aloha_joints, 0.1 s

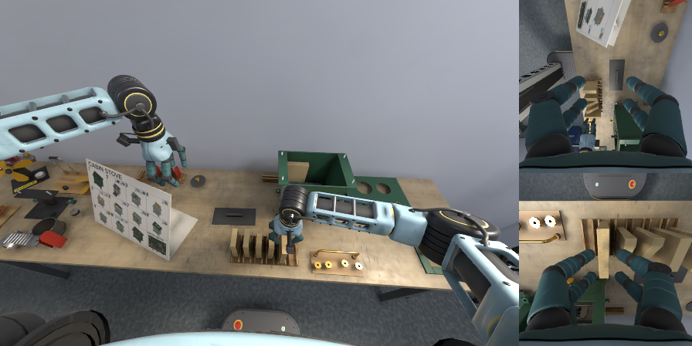R joints 56 31 -89 105 -122 82 166, 376 -65 166, 0 0 -100, -1 100 0, 28, tips 19 -22 131, 19 22 131, -19 22 131, -19 -21 131. L joints 108 62 -106 109 -82 87 45, 454 269 386, 0 0 -100, 100 0 0, 55, tips 18 36 131, 19 -35 131, -19 -36 131, -19 36 131. Torso joints 852. Base. Camera 131 6 788, 64 4 -77, 6 -100 0
[1.878, 1.081, -1.849, 1.900, -1.439, 1.521, 0.791, 0.49, 0.018, 0.036, 0.131, 0.019, -0.035, 0.131, -0.019, -0.036, 0.131, -0.019, 0.036, 0.131, 0.986, 0.533, -1.553, 1.831, -2.136, 1.432, 2.895, 0.25, 0.019, -0.022, 0.131, 0.019, 0.022, 0.131, -0.019, 0.022, 0.131, -0.019, -0.021, 0.131, 0.852, 0.000, 0.000, 0.000]

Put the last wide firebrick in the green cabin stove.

[1.878, 1.081, -1.849, 1.900, -1.439, 1.521, 0.791, 0.49, 0.018, 0.035, 0.131, 0.019, -0.035, 0.131, -0.019, -0.036, 0.131, -0.019, 0.036, 0.131, 0.947, 0.522, -1.576, 1.766, -2.176, 1.374, 2.868, 0.25, 0.019, -0.021, 0.131, 0.019, 0.022, 0.131, -0.019, 0.022, 0.130, -0.019, -0.022, 0.131, 0.852, 0.000, 0.000, 0.000]
